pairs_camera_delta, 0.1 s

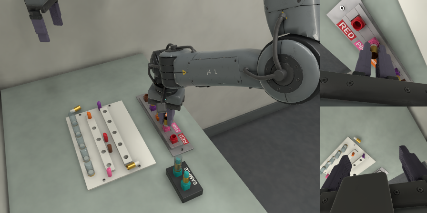R -334 -237 849, 1 73 69, 11 -68 72, 94. L 19 41 847, 2 73 69, -94 -22 26, 15. Base. Camera 668, -1 -73 -69

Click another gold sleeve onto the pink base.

L: position x=+0 y=+7 z=+7 rotation rx=+0.1 ry=+0.0 rz=+0.0 grip=-15
